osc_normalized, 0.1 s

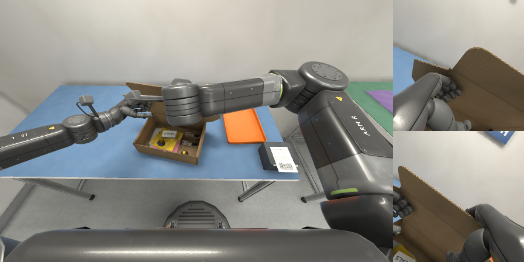R 438 66 1077, 35 13 -93, 94 -3 35, 49, tips 15 14 125, 20 78 125, 4 79 125, -12 80 122, -27 82 109. L 471 196 1016, 22 -91 -36, -97 -24 0, 50, tips 15 -14 124, 21 -79 125, 4 -80 125, -13 -80 122, -28 -82 110. Base. Head 0 52. Camera 81 2 1391, 60 0 -80, 0 -100 0

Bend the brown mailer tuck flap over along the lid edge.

[0.011, 0.005, 0.004, -0.018, -0.002, -0.033, 0.03, 0.000, 0.000, 0.000, 0.007, 0.003, 0.004, 0.000, 0.000, 0.000, 0.000, 0.000, 0.000, 0.000, 0.000, 0.000, -0.019, 0.011, -0.001, 0.000, 0.000, 0.000, -0.08, 0.000, 0.000, 0.000, 0.002, -0.006, 0.000, 0.000, 0.009, 0.000, 0.000, 0.000, 0.000, 0.000, 0.000, 0.000, 0.000, 0.000, 0.000, 0.000, 0.000]
